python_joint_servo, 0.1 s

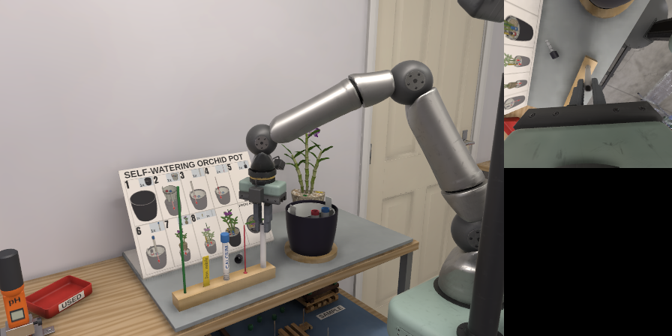R joints -32 22 22 96 -9 63 -64, 378 381 159, 0 0 -100, -87 -50 0, 14. Torso joints 503. Base. Camera -411 906 562, 82 -51 -25, -54 -84 -2
arm.servo_j([-0.552, 0.390, 0.377, 1.681, -0.157, 1.102, -1.119])
arm.gripper.move(0.014)
torso.move(0.503)
base.move(0.000, 0.000, 0.000)

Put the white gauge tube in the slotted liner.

arm.servo_j([-0.548, 0.369, 0.383, 1.643, -0.147, 1.159, -1.127])
arm.gripper.move(0.010)
